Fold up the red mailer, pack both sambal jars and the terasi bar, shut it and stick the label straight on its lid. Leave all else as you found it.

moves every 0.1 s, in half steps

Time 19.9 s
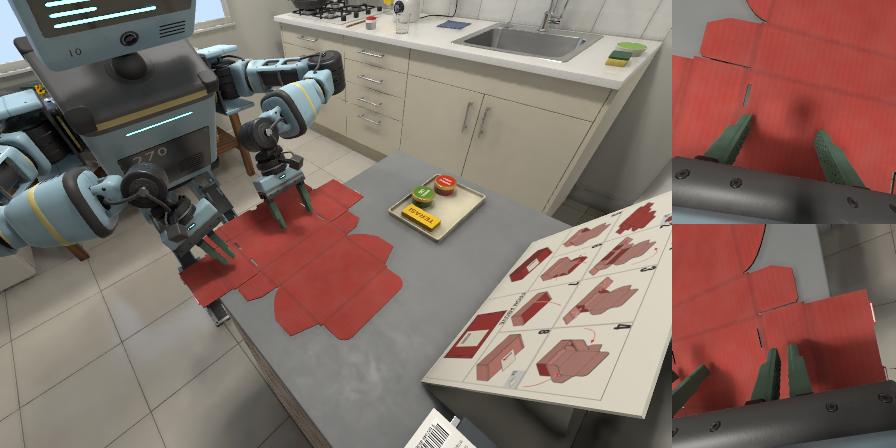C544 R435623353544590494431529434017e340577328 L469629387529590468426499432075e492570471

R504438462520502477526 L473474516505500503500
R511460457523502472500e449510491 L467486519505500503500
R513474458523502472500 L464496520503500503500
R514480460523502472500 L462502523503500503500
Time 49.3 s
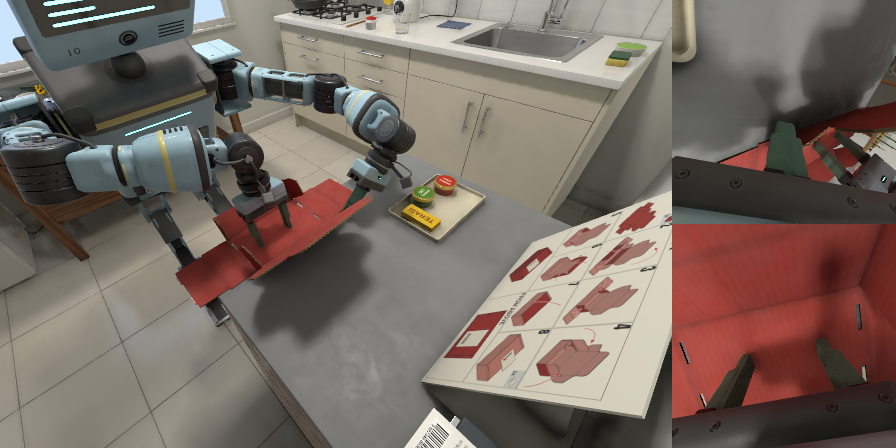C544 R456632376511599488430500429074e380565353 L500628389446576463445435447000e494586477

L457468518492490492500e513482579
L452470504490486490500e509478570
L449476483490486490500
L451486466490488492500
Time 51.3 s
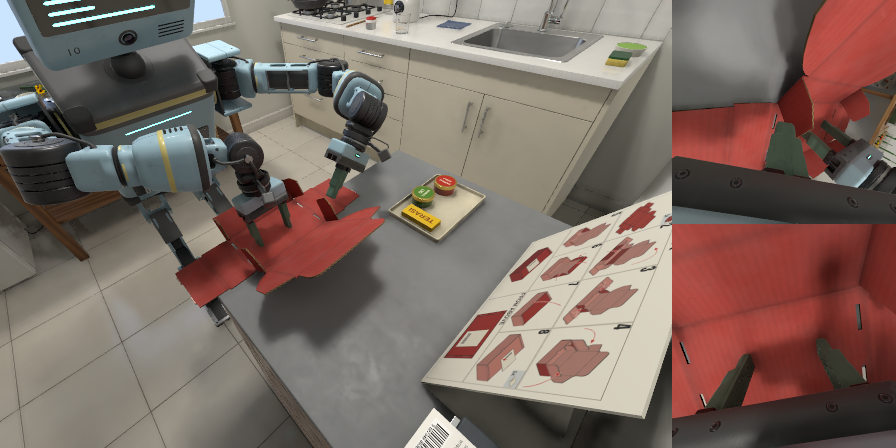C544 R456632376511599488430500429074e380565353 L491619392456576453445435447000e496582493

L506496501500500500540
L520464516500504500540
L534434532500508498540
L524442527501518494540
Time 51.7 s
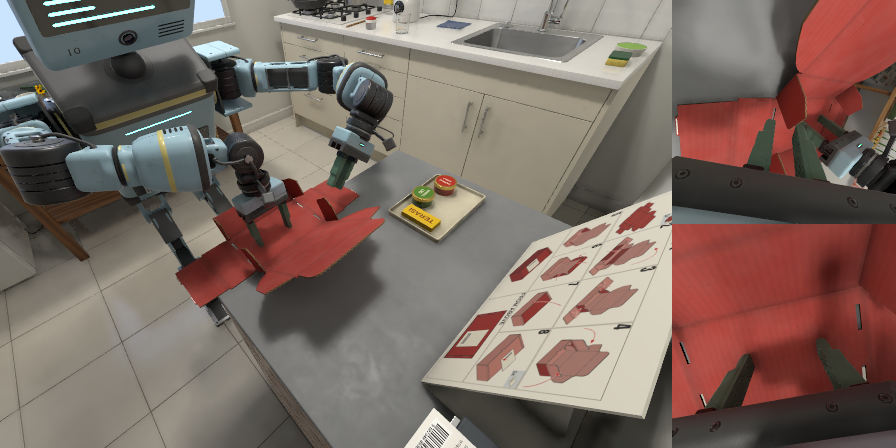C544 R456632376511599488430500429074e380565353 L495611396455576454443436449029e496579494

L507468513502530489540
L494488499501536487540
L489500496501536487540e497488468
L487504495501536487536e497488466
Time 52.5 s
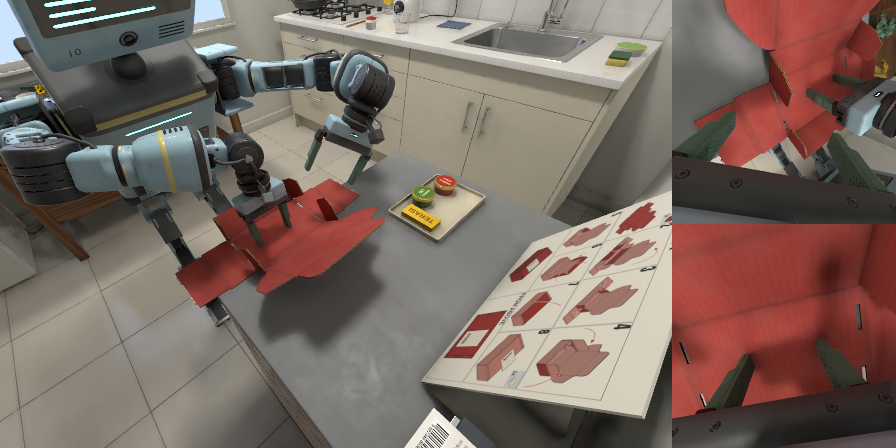C544 R456632376511599488430500429074e380565353 L491607397453586479414450487108e495574481

L489504494501536487500
L489504494501536487500
L487504495501536485500
L487502495501536485500
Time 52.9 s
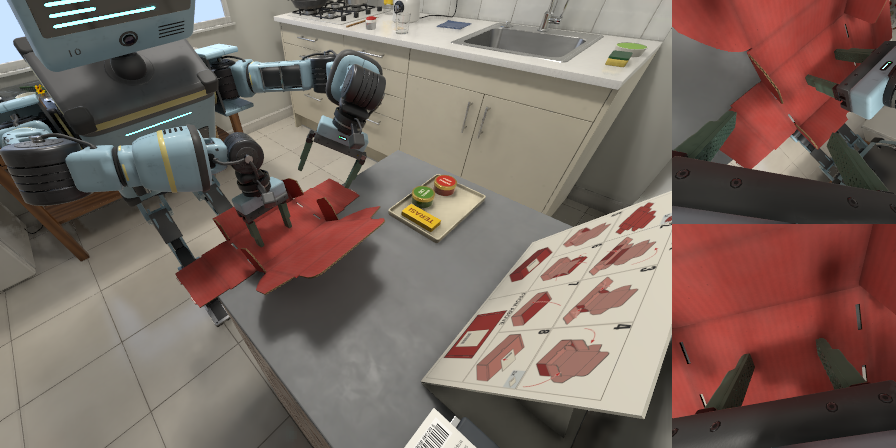C544 R456632376511599488430500429074e380565353 L488607396459591491409460511108e493573475

L487502495501536487500e492482471
L489504494501536487500
L489504494501536487500
L487504495501536487500
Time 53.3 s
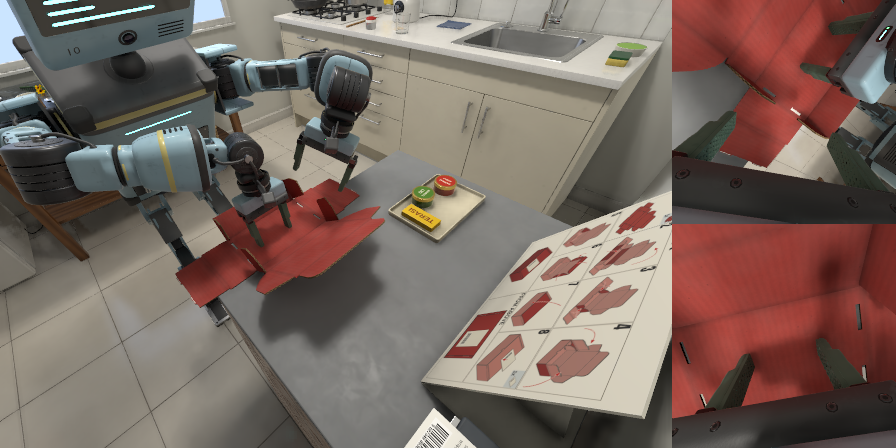C544 R456632376512599488430500429074e380565353 L484607395467594502412469536108e491570469

L487502495499536488500
L489504494501536487500
L489504494501536485500
Re499512496 L487502495501536485500e492472490
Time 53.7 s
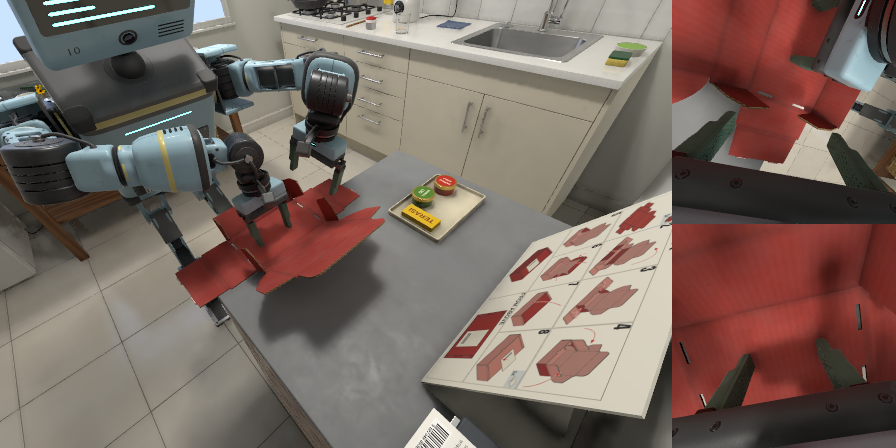C544 R456632376512599488430500429074e380565353 L481607395479597510422477559108e490568465

L489502494499532488500e492468490
L495502497501520494500e495484495
L500502498
hold
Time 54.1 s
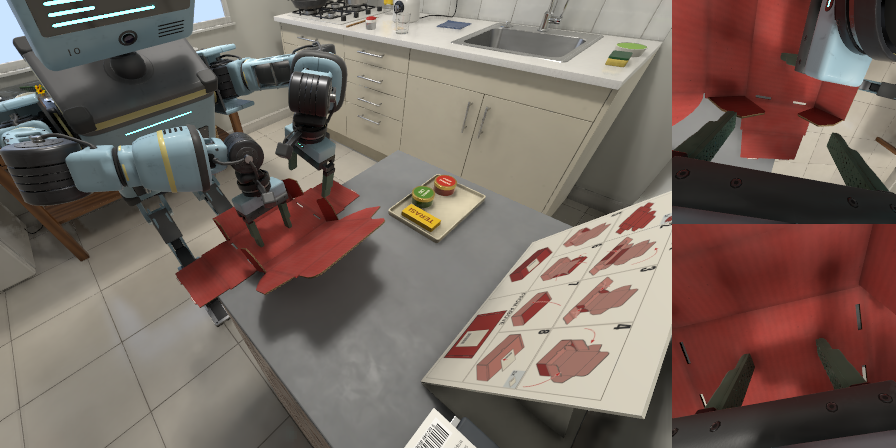C544 R456632376512599488430500429074e380565353 L479607394487598513432481571108e488564464

hold
L500518500
L498534502
L500534502
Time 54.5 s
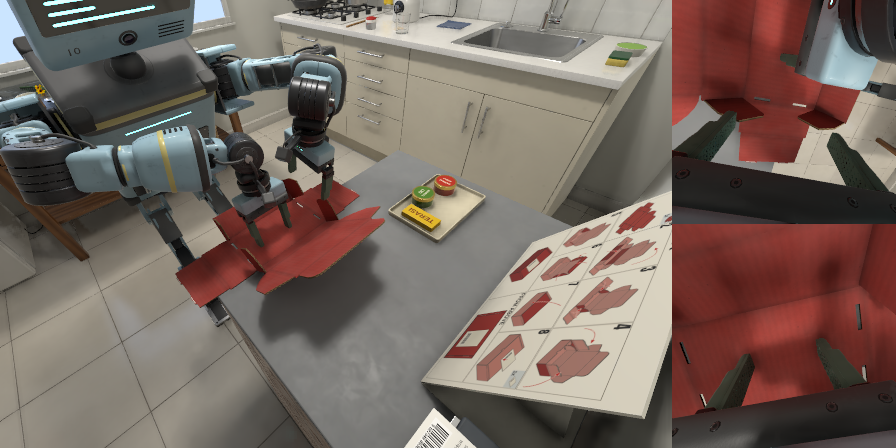C544 R456632376512599488430500429074e380565353 L478611395487598513432482570108e489566464

L502526500500500500500
L497524503495500495500
L495530507492500490500
L498538509486500485500
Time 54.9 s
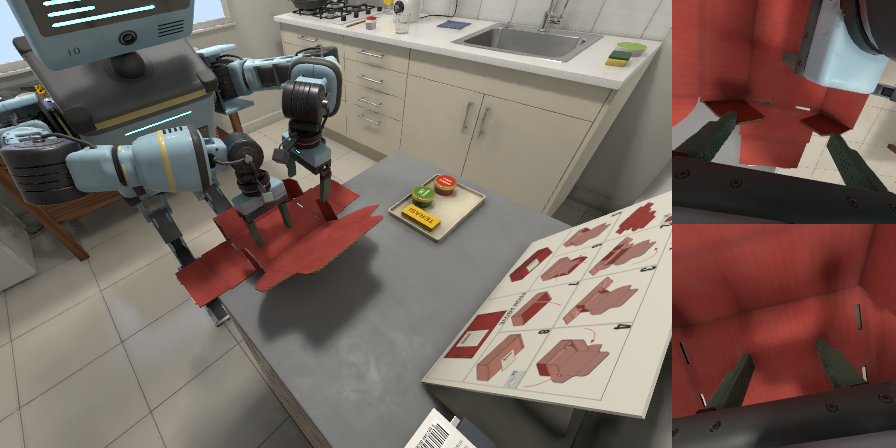C544 R456632376512599488430500429074e381565353 L478613395493600507431490571108e490567468

L501542504482500483500
L500536502490500492500e509504523
L500530502e501506506
L498528500505500503500
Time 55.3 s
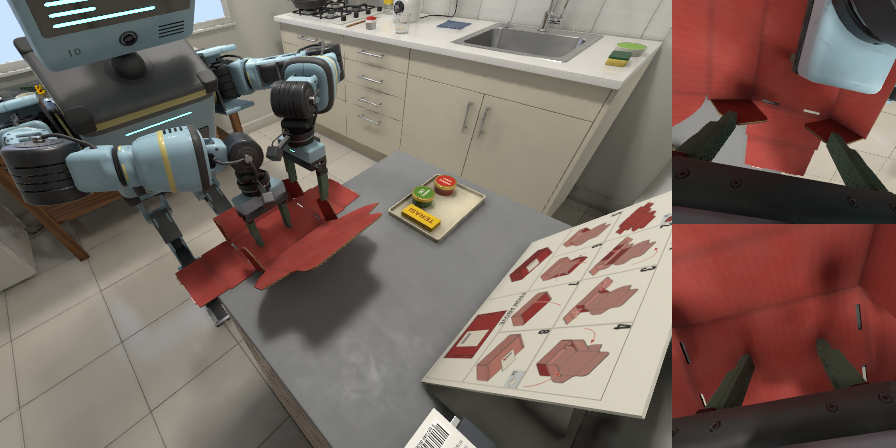C544 R456632376512599488430500429074e380565353 L478615396502600497430504572108e492566473

hold
hold
hold
R498480500502500500460 L494540501500500500460
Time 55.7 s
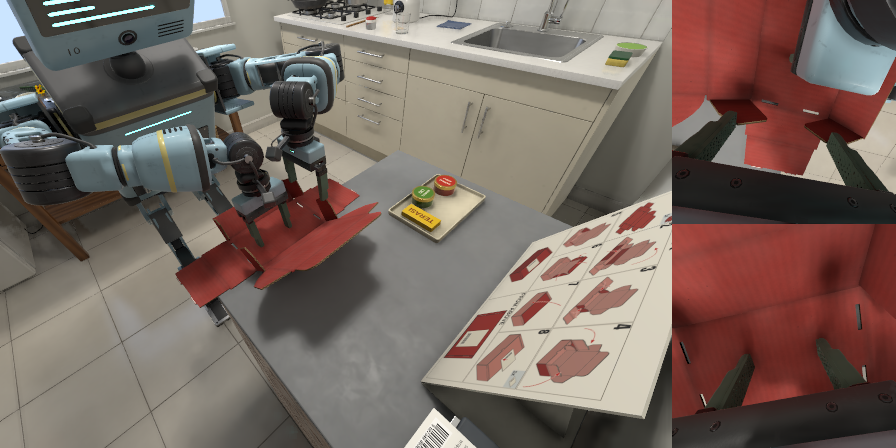C544 R456632376512599488430500429074e380565353 L477614396502600497430504572108e492566473

R493434504502500500460 L490548502498500498460
R485402499503500495460e471444488 L489550505500500500460
R472406494507500492460e456448475 L495546503502500502463
R450432478511502485460e420464446
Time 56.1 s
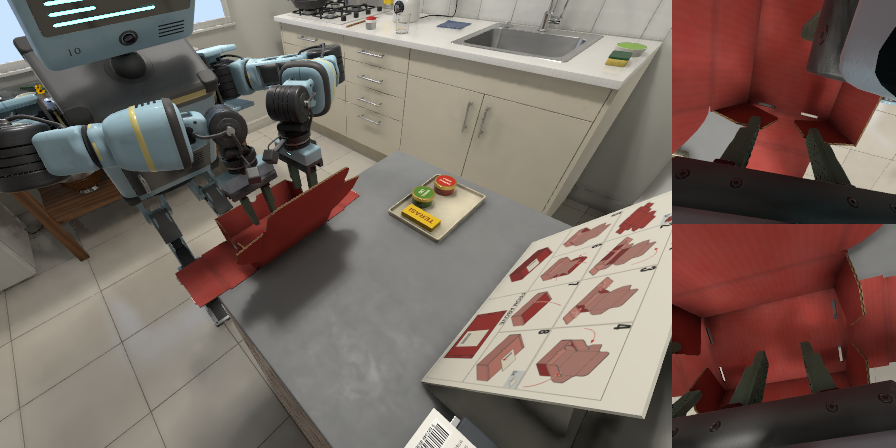C544 R452615376515598490430503429035e374556350 L476617396504600495431506572047e492567473

R429458464516502478465
R417476457517502476500
R414486455519502473500
R414494455519502473500e356530440
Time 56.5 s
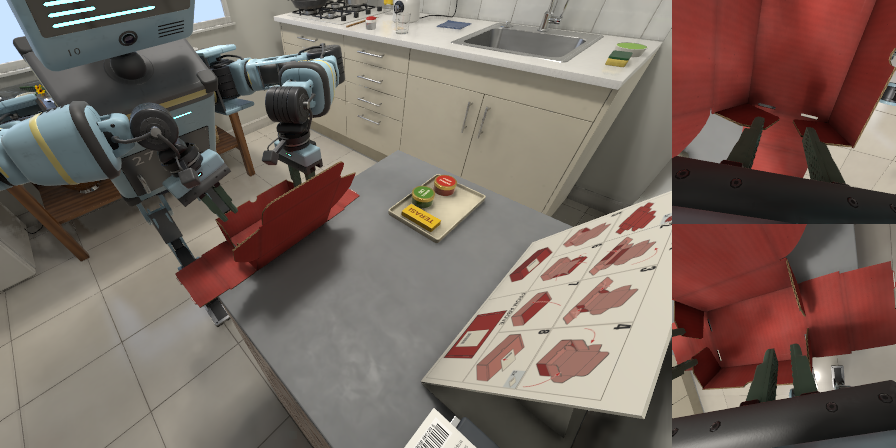C544 R435608369533594501431525432009e348556334 L476617396505600495430507572047e492568474

R414500453519502473500e351538455
R420516452521502473500e352554469
R425534449521504473500e351564484
R433550447520506471500 L502530500
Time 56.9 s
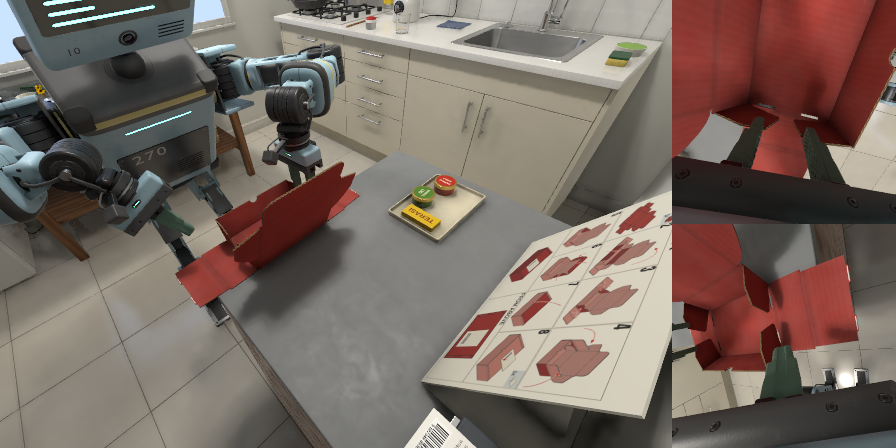C544 R417610359552584514438549439000e315567327 L476617396505600495431507572047e492567474

R438562450520504471500
R442566451520504471500
R447562454517504474500
R466538468511504485500
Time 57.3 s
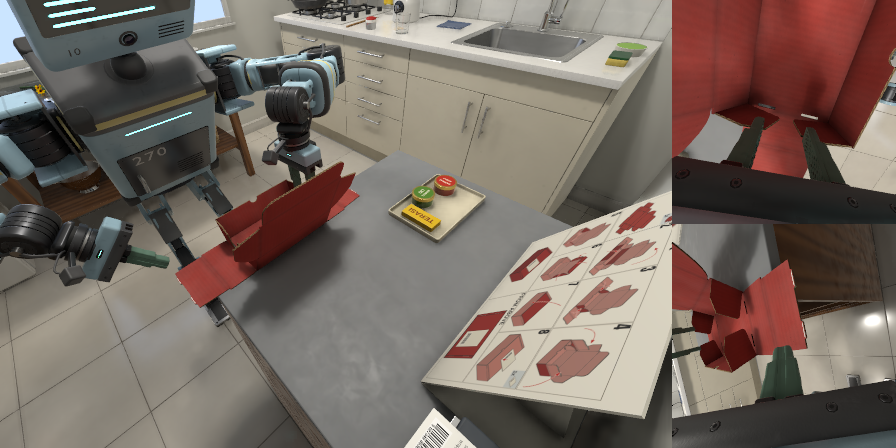C544 R404623349570568523449570450000e289581332 L476617396505600495431507572047e492568474

hold
R503504497500500500500
hold
hold
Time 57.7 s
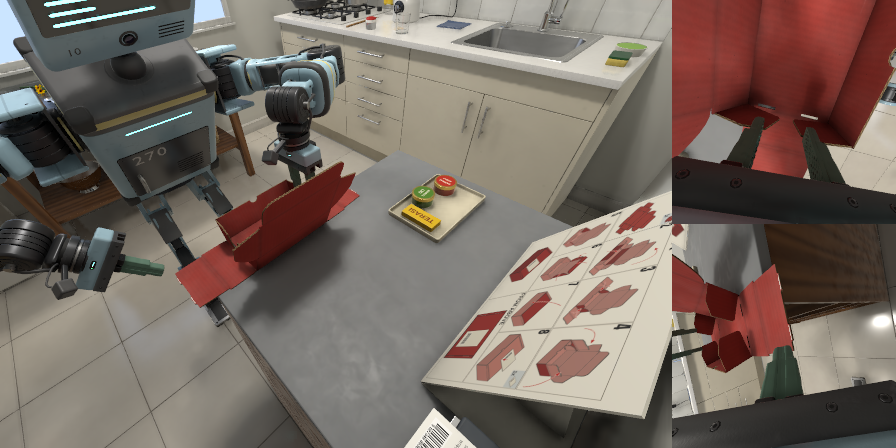C544 R402624348572566523450572451000e286582333 L476617396505600495430507572047e492568473

hold
hold
R504502499
hold
R504502499
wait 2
L495540497508500507469
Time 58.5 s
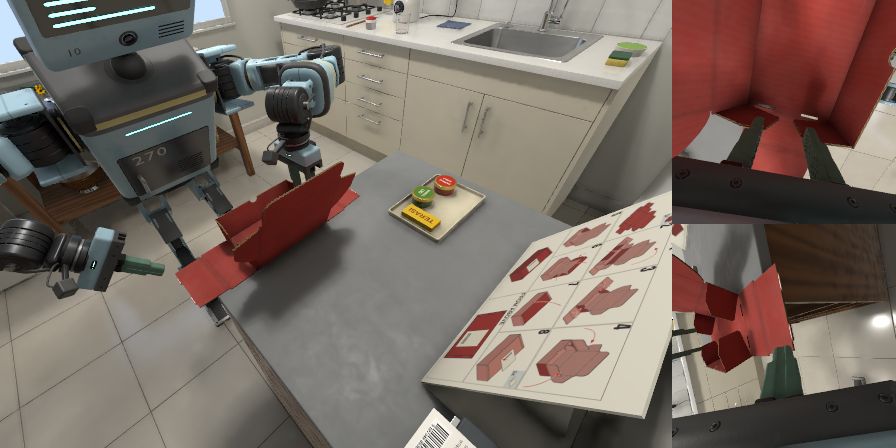C544 R402624348572566523450572451000e287582333 L476617396504600495430507572047e492568473

L489548494510500510500
R503504497 L490548494
hold
hold
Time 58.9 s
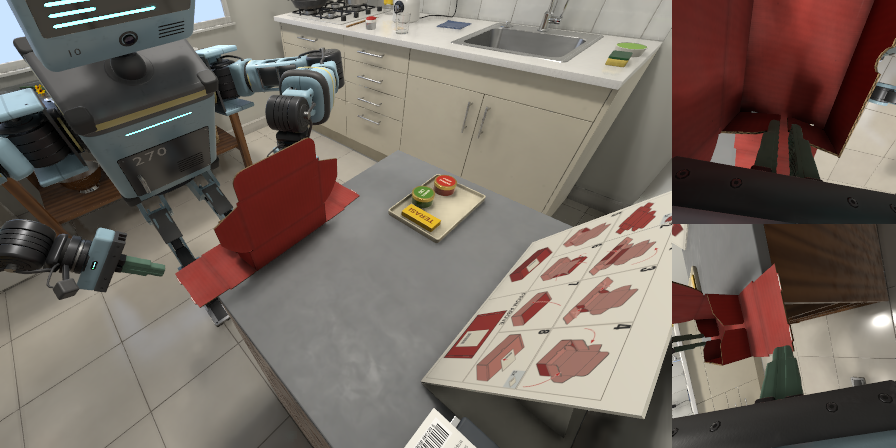C544 R402625348572566523450572451000e287582333 L474620395501600499430502572013e492569471

hold
hold
L504522501502500502500
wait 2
R505538493502502498500
R505572487503504493500e500516500
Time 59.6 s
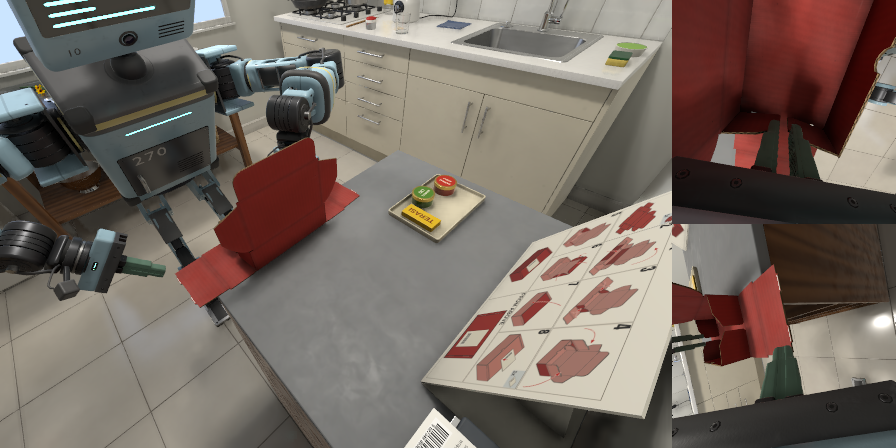C544 R403627347572565523451572452000e287583333 L474620395500600499430501572013e492569471

R506566490
R510540500501502496500
R519524514
R527508521
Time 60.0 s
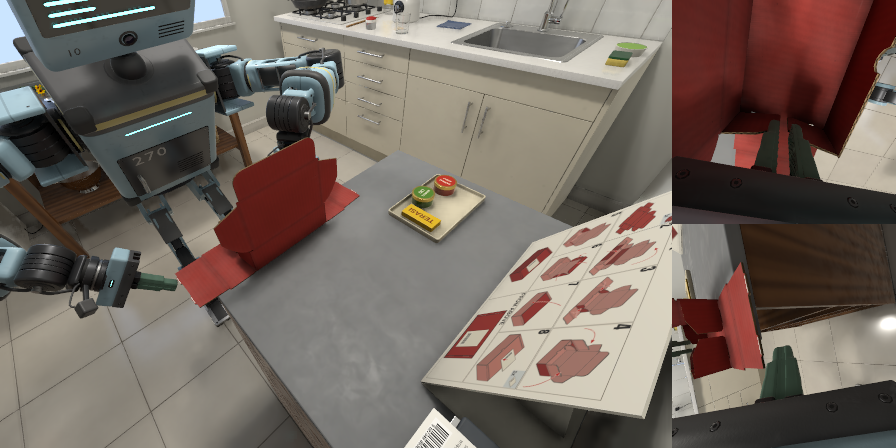C544 R405637347575562523453575454000e289585332 L474620395500600499430501572013e492569471

R527480519
R521452512
R518438508
R521436510
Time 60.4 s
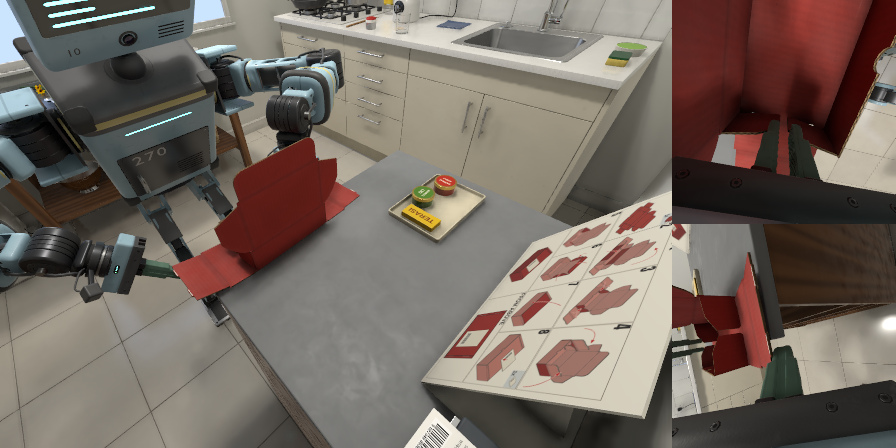C544 R409629351575562523452574453000e292583331 L473620395500600499430501572013e492569471

R528438514
R531442520e526472490
R536446525
R539448530
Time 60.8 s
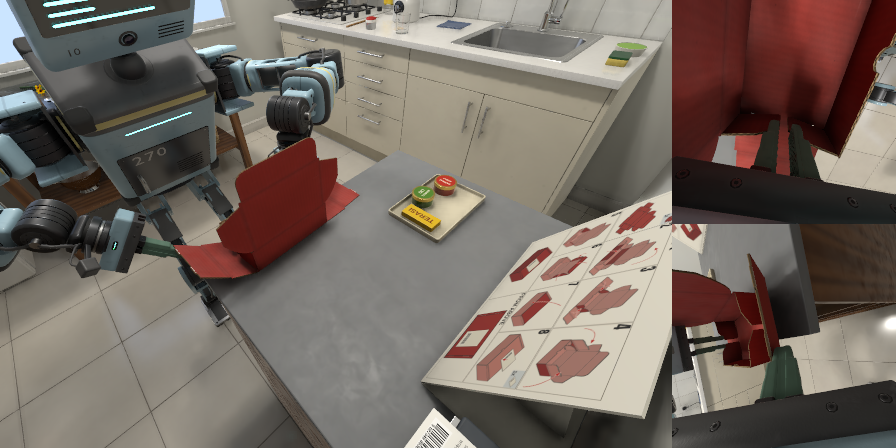C544 R414616355575562522452574453000e298578329 L474621395500600499430501572014e492569471

R543456536
R544462540502500498500
R546470541
R541480536
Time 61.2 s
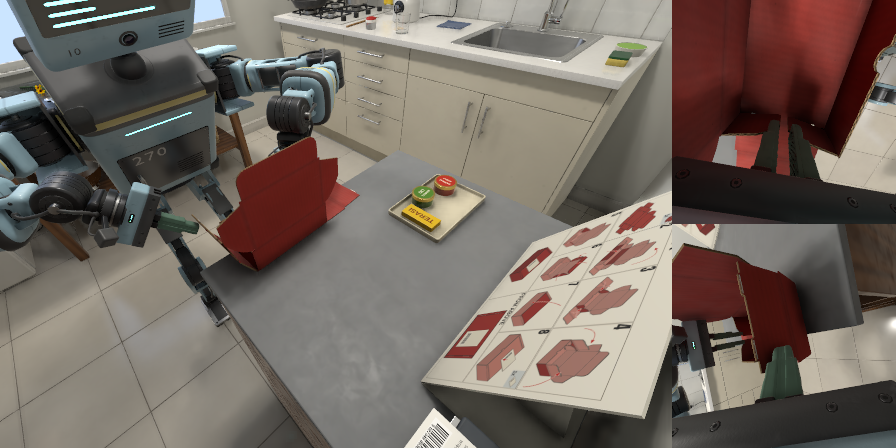C544 R423608363575562523453575453000e309575327 L474621395500600499430501572013e492569471

R507502503498502498500
R470526466498504498500
R452544449497506497500e431520511
R456550450495506495500e433518513
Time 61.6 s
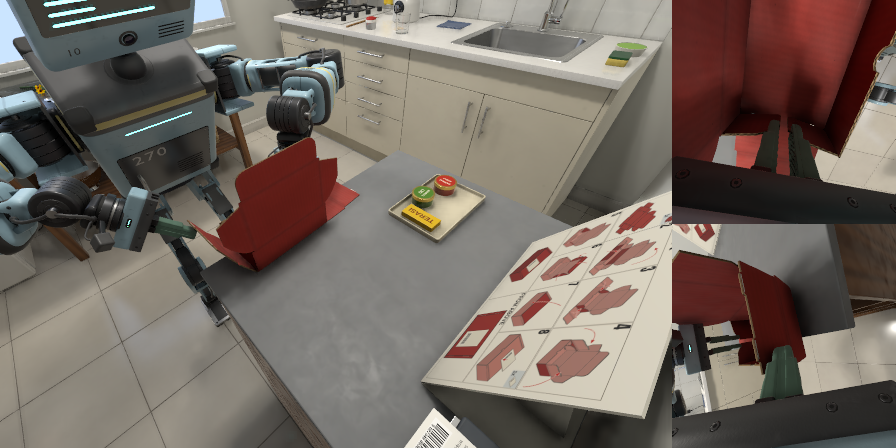C544 R419612359577561519452575454000e303577328 L474621395500600499430501572013e492569471

R468554450493510495500e447520512
R484554448492512493500
R518536443490516490500
R547516436487520488500
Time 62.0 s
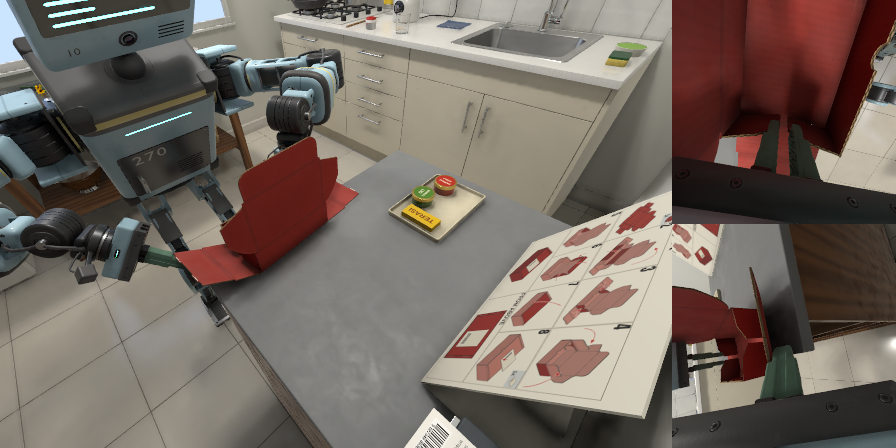C544 R416621347582557509453575453000e296582329 L474621394500600499430501572013e492569471

R562504435487522488500
R558502440487522488500
R537502463492514492500
hold
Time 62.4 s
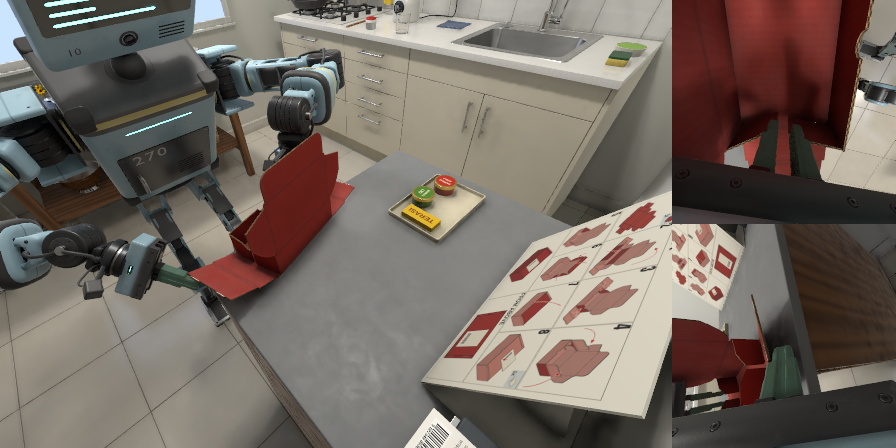C544 R427622336586550493452575454000e304587328 L474621394501600499430501572015e492569471

hold
R504500499
R503502497500498500500
R498508490500488502500e496476499 L502520508
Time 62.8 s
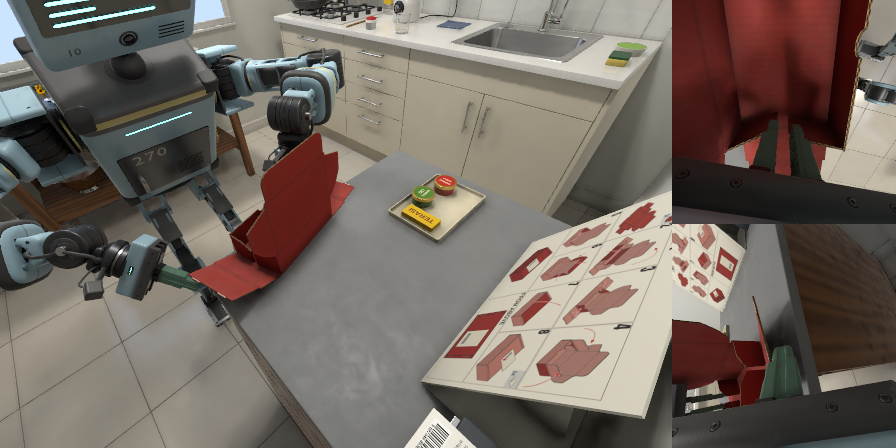C544 R427622335586550493453575453000e304587328 L474621394501600499430502572015e492569471

R492510481500478502500e491450498 L503520512
R491508475500476500500e496452499 L503520512
R495506477500480500500 L502520510
R497506476498484500500
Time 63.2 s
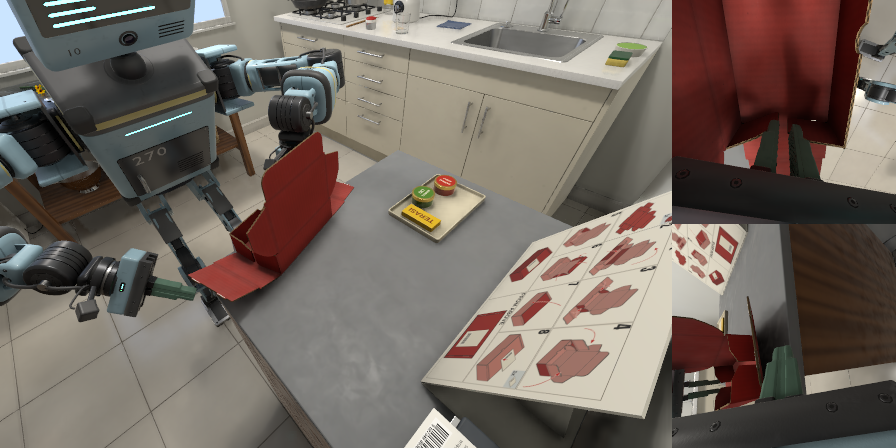C544 R425624331586550507461575447000e303579328 L475621395501600498430502572014e492569472

R499508478500486500500
R524508470500488500500
R554506457500492500500
R571506452
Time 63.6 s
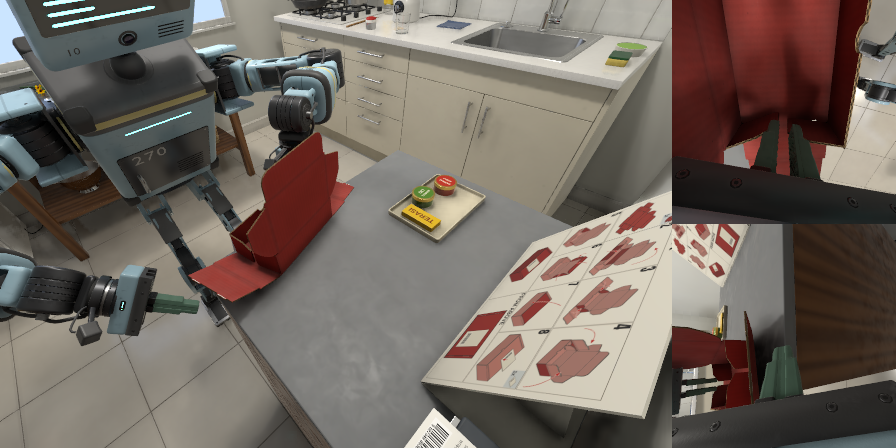C544 R430625324585550514466575443000e309584327 L475621395501600498431502572013e492569472

R569506452
R545504470
R516502488
hold
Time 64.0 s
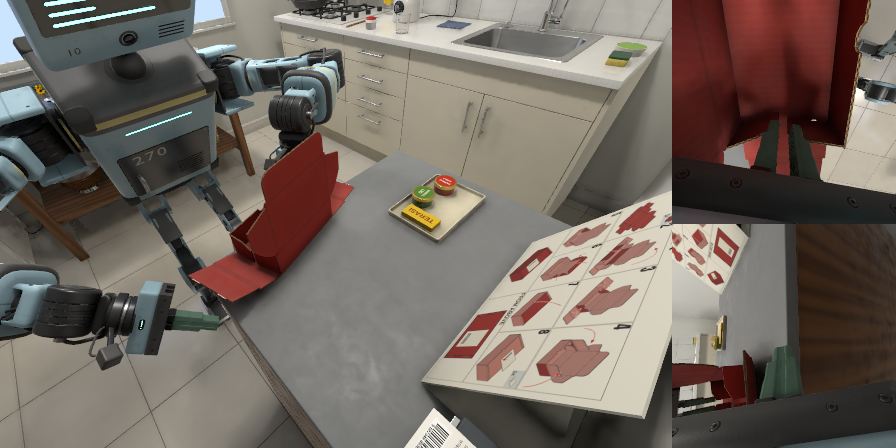C544 R440626317585550515466575443000e319588326 L475621395501600498431501572013e492569472

hold
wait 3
R500500500
hold
hold
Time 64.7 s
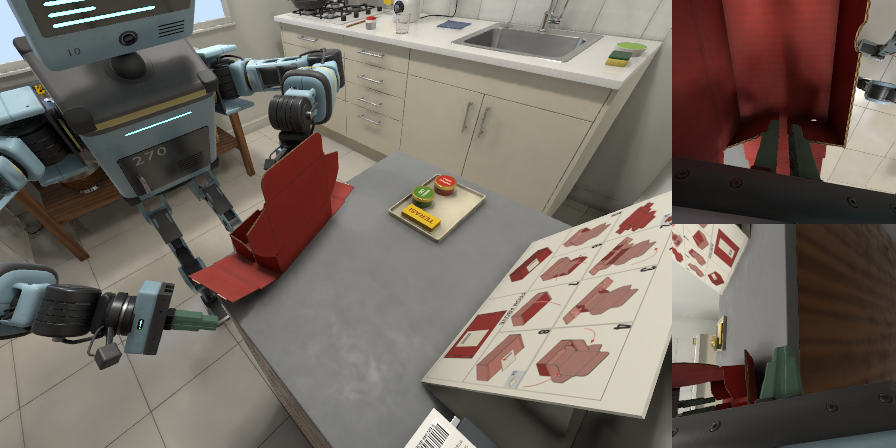C544 R440626317586550514466575443000e319588326 L475621395501600498431502572013e492569472

R514500519
R527498537e520480498
R530488543e526470498
R526480535e522470499
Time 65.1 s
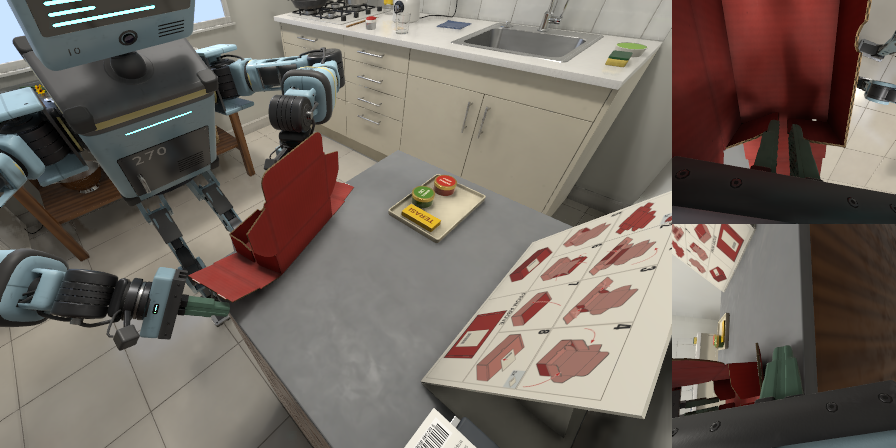C544 R445624324586550514466575443000e322584326 L475621395501600498431501572014e492569472

R515484523e512482499
Re504496499
hold
R502502500
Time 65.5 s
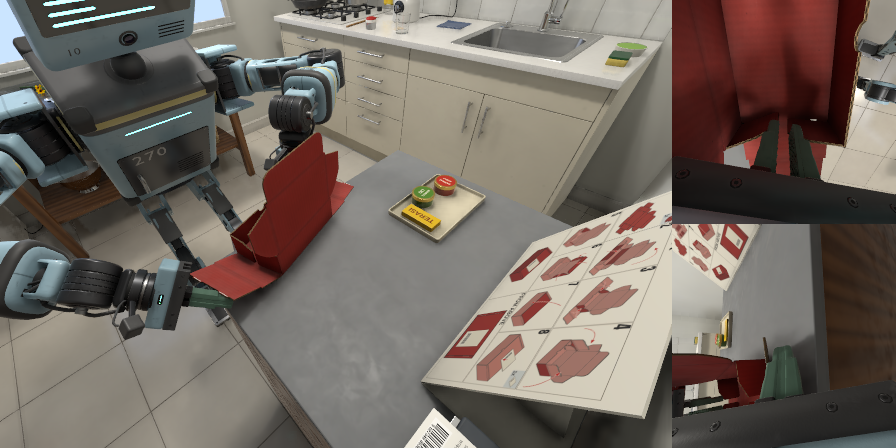C544 R446623326585550514466575443000e323582326 L475621395501600499431501572014e492569472

R505496503500498500540
R514474515500498500540
R523450532500500500540e521452502
R534448552500500500535
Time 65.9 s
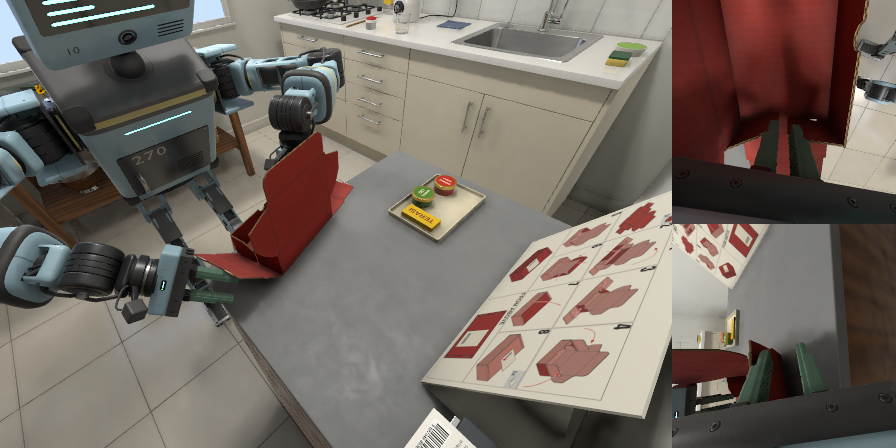C544 R449615331585550515466575443036e325577326 L475621396501600499430501572014e492569472

R540458559
R541478565
R541486567e553438517
R538504563497500503500e558448520
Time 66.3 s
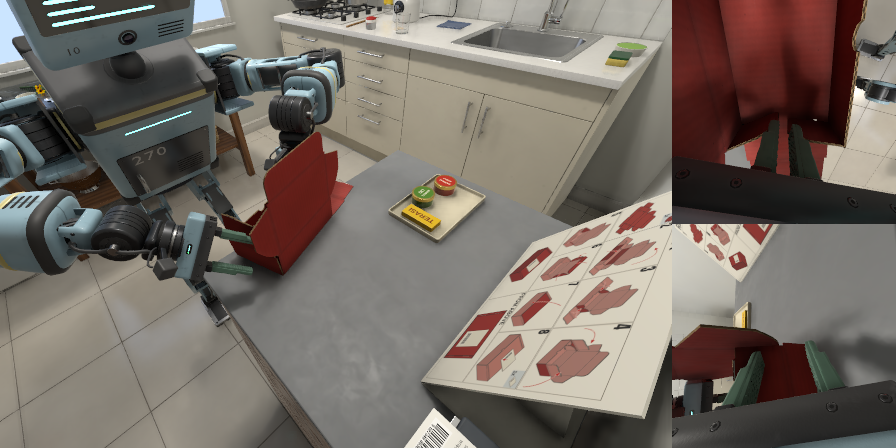C544 R457611345585550514466574443049e335565328 L475621395501600498431502572013e492569472

R535518556491500506500e550488514
R526522541482498510500e543502511
R516518527475500516500
R512514518469500519500
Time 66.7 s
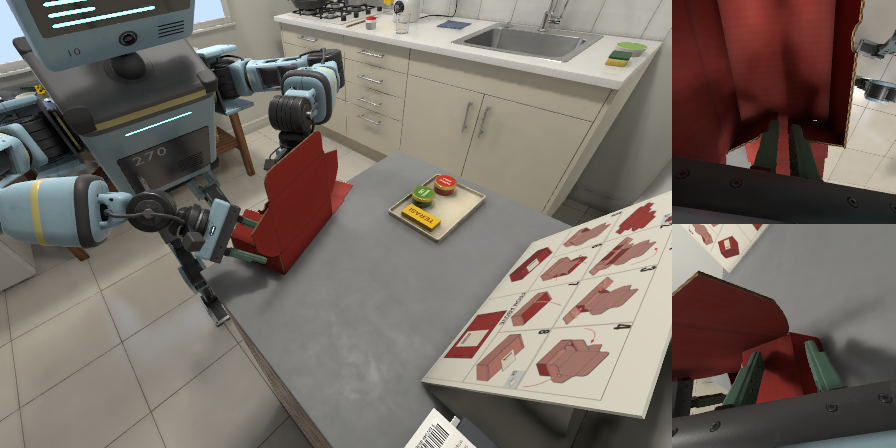C544 R462615352580559506460562432049e345561331 L475621396501600499431501572014e492570472

R509510512467500519500
R506510507468500521500
R505512505468500521500e543464529
R505512505466500522500e544462533
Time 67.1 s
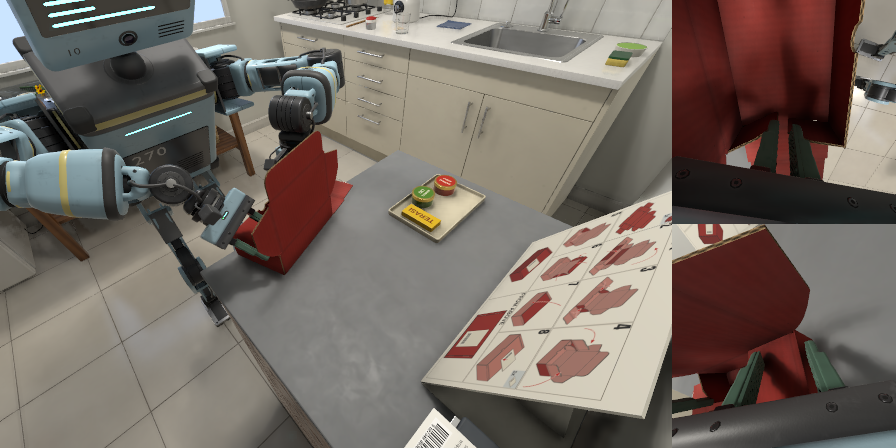C544 R463616354571570490453537420049e353555336 L475621396501600498431501572014e492570472

R503514505466500522500e547470535
R502516502466500522500e543472536
R502518500467500519500
R500528498473500518500
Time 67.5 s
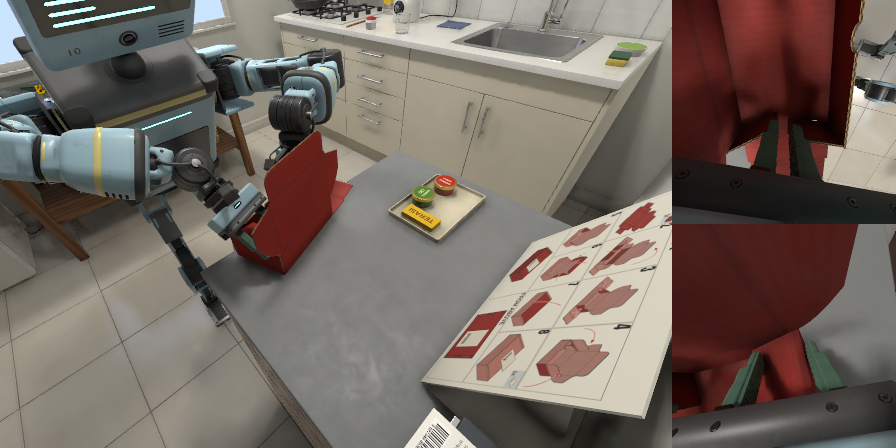C544 R463619354561574472450509414050e363548344 L475621396500600498431501572014e492570472

R499536496481500514500
R499526496
R499512496
hold
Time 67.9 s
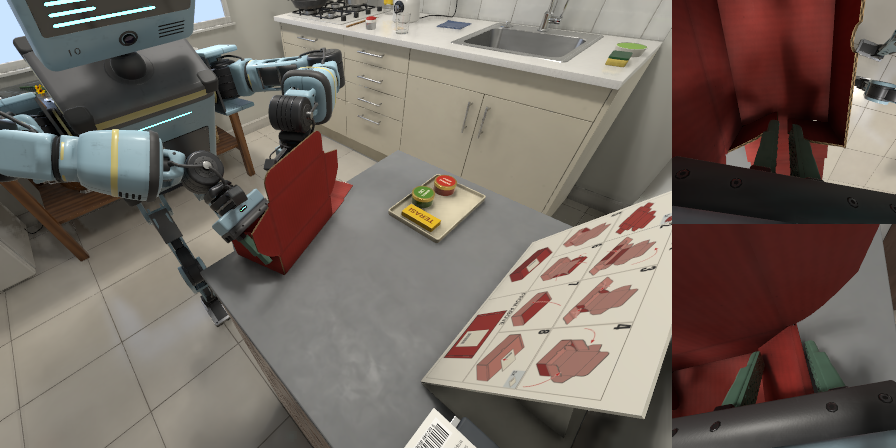C544 R463623354558575468450501413050e366549346 L475621396500600499431501572014e492569472

hold
R499518488498498502480
R499530478498494502500
R500524482500494500500
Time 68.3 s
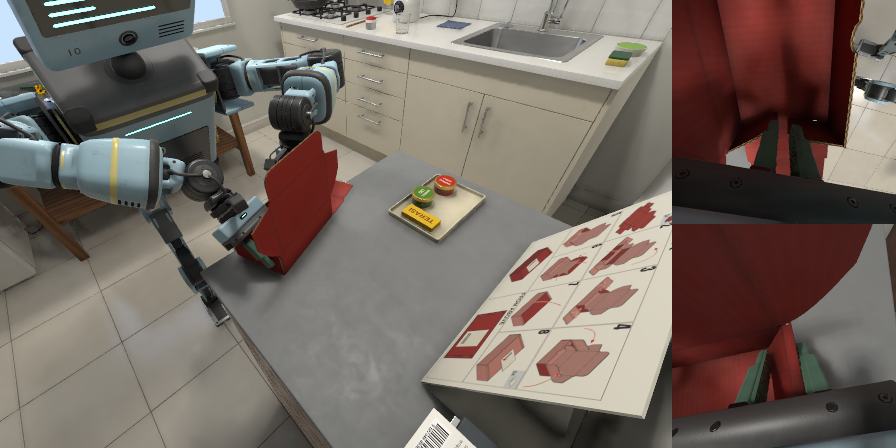C544 R462626351558575469452501412030e366551345 L475621396500600499431501572014e492570472

R500510492
hold
hold
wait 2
R498502492497500503477e503492505
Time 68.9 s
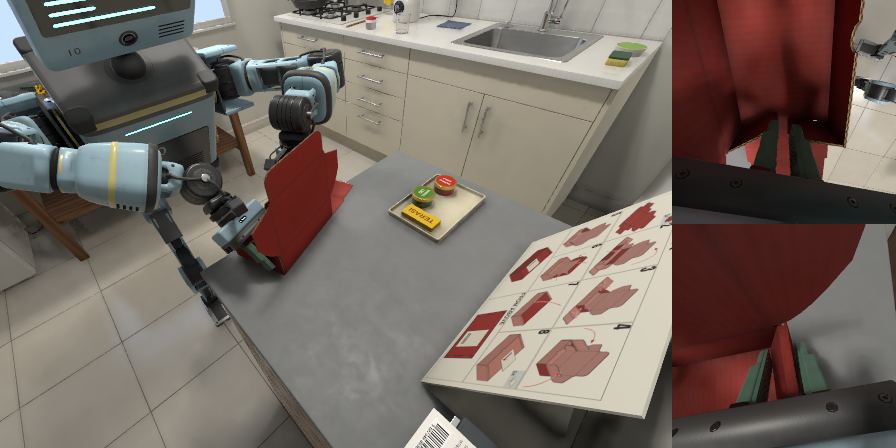C544 R462627351559575469453501412030e365552344 L475621396500600499431501572014e492569472

R495504489495500503500
R498502490498500500500
R498500492504502499500
R499498496509500496500
